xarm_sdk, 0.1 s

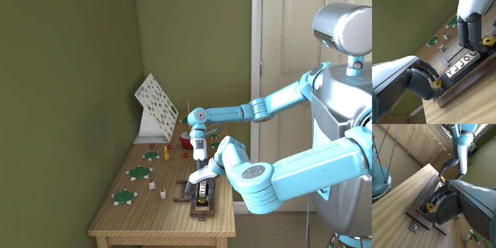R 511 -193 52, -1 0 -100, 0 100 0, 30, tips 15 24 124, 24 69 126, 6 69 125. L 509 -31 53, 0 -1 -100, -100 1 0, 28, tips 15 -25 124, 24 -68 125, 6 -68 125. Base. Camera 434 915 729, 11 -92 -38, -99 -9 -7
right.set_servo_cartesian([510.5, -192.9, 52.0, -179.8, -0.3, 179.9])
right.set_gripper_position(264)
right.move_thumb(14.7, 24.2, 124.0)
right.move_index(24.1, 69.3, 125.9)
right.move_middle(6.2, 68.7, 125.4)
left.set_servo_cartesian([508.7, -31.2, 53.0, 179.8, -0.7, -90.4])
left.set_gripper_position(250)
left.move_thumb(15.2, -25.2, 124.0)
left.move_index(23.9, -68.4, 125.1)
left.move_middle(6.0, -68.3, 125.3)
base.move(0.0, 0.0, 0.0)

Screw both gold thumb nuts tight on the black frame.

right.set_servo_cartesian([510.1, -192.1, 50.0, -179.8, -0.3, 206.9])
right.set_gripper_position(265)
right.move_thumb(14.6, 24.2, 123.9)
right.move_middle(6.4, 69.0, 125.5)
left.set_servo_cartesian([508.8, -31.0, 52.0, 180.1, 0.0, -63.9])
left.set_gripper_position(249)
left.move_thumb(14.5, -25.6, 124.0)
left.move_index(23.8, -68.5, 125.1)
left.move_middle(6.0, -68.5, 125.3)
